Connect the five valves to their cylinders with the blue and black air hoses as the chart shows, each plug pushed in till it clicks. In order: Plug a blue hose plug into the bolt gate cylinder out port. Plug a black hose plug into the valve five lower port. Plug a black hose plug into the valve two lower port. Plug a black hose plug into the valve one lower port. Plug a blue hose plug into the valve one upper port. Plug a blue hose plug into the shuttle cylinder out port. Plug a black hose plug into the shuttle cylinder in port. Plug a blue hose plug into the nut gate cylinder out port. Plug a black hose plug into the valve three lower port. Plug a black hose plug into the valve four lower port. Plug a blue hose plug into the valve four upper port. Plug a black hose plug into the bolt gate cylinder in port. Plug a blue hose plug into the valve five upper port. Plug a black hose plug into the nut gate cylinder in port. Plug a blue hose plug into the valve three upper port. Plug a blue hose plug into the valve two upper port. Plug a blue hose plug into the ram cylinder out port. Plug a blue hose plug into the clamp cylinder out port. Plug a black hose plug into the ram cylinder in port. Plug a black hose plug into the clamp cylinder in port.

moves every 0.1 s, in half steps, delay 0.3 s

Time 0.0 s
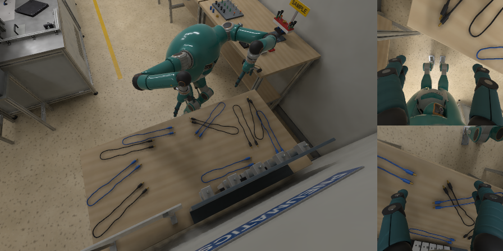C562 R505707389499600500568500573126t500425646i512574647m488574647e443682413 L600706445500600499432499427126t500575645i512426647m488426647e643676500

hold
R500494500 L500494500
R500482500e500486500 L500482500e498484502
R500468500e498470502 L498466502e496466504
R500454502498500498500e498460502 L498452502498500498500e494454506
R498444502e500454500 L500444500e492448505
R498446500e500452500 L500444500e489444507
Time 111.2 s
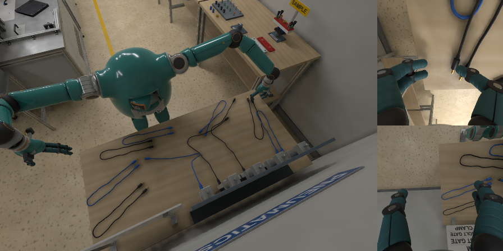C562 R363678302500600501592500540126t500425646i512574647m488574647e316650351 L631734427500600501405500468049t500538636i512472632m488471632e571644458

L476498494514500505500t500496495i500502500m500502500
L478498495510500503500t500489494
L488498497506500500500t500489496i500501500m500501500
Lt500500498i500502499m500502499
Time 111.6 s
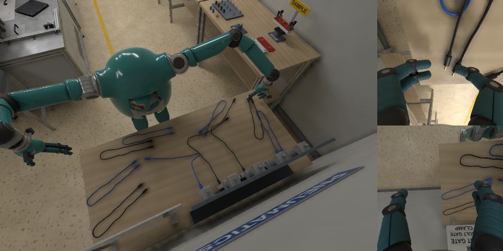C562 R363678302500600501592500540126t500425646i512574647m488574647e316650351 L627732426496600509405500468042t500536635i512477631m488477631e571643458

Lt500496496i500507497m500507497
L500500500t500500499i500501500m500501500
Lt500492498i500503499m500503499
Lt500497502i500497502m500497502
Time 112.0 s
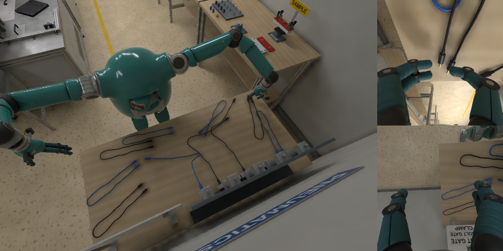C562 R363678302500600501592500540126t500425646i512574647m488574647e316650351 L624732426496599514405500468030t500526630i512479630m488479631e571643457

Lm500497501
Li500497501
hold
hold
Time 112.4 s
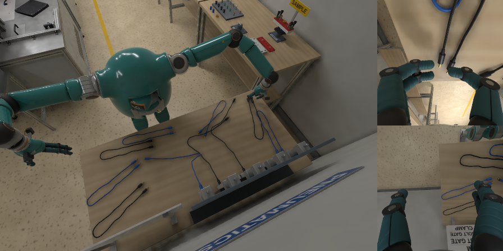C562 R363678302500600501592500540126t500425646i512574647m488574647e316650351 L624732426495599514405500468023t500522628i512482629m488482630e571643457

L500502498500502502500
L500506496500506502500
L502510494500508500500
L502510494500508500500
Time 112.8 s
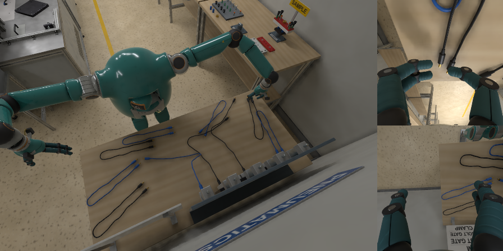C562 R363678302500600501592500540126t500425646i512574647m488574647e316650351 L624732426495599514405500468026t500522630i512479631m488479631e571643457

L502510494500508500500
L502510494500510500500
L502510494500510500500
L503508492500510500500
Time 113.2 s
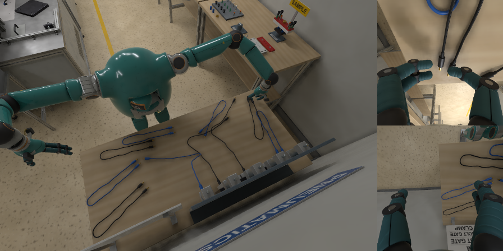C562 R363678302500600501592500540126t500425646i512574647m488574647e316650351 L625734424496599514403499474026t500522630i512479631m488479631e572644456

L502508494
L500510496
L500510500500502500500
L500510500
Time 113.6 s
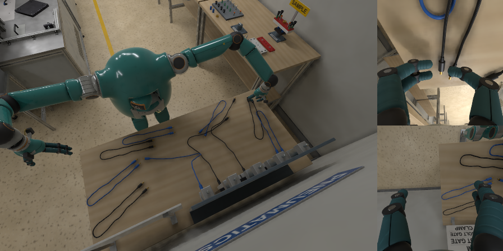C562 R363678302500600501592500540126t500425646i512574647m488574647e316650351 L625736423496599515402499480026t500522630i512479631m488479631e573646455

L500508500
L500508500
L502508502
L506504502
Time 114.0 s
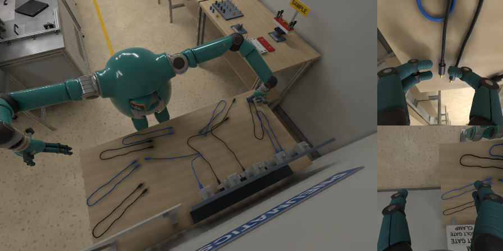C562 R363678302500600501592500540126t500425646i512574647m488574647e316650351 L625738423496599515402499481026t500522630i512479631m488479631e573646454

L508502503
L510500501
L508500501
L508500501
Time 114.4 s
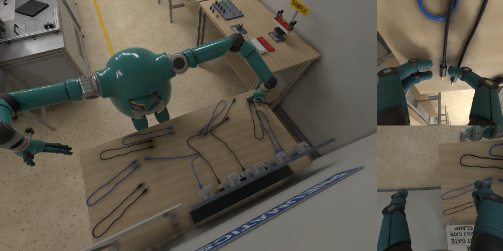C562 R363678302500600501592500540126t500425646i512574647m488574647e316650351 L626739423497599515402499481026t500522630i512479631m488479631e573647453

L510500503
L510500503
L508502503
L504506500
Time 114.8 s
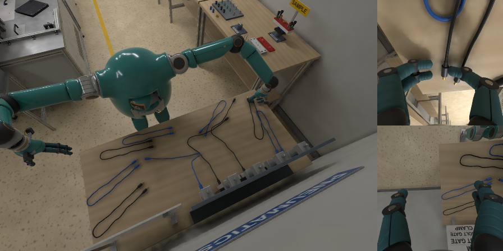C562 R363678302500600501592500540126t500425646i512574647m488574647e316650351 L628739424496599515402499481026t500522630i512479631m488479631e574648452

L500508500
L500510500
L500510500
L500510500
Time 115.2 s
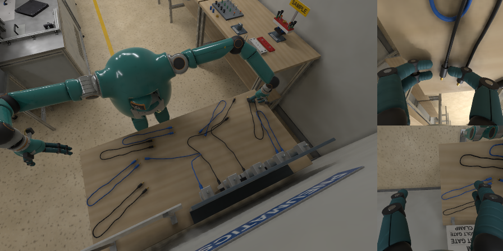C562 R363678302500600501592500540126t500425646i512574647m488574647e316650351 L629740424496599515402499481026t500522630i512479631m488479631e574649452

L500500500
hold
L500498500i500499502
Li500500501
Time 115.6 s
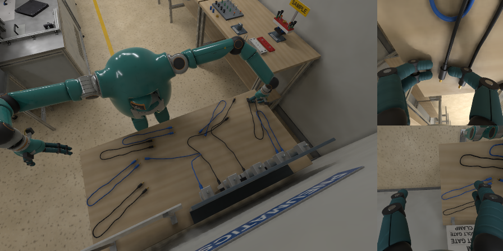C562 R363678302500600501592500540126t500425646i512574647m488574647e316650351 L629741424497599514402500481026t500522630i512480629m488479631e574649451

L500500500
hold
hold
Lt500495500i500505500m500505500
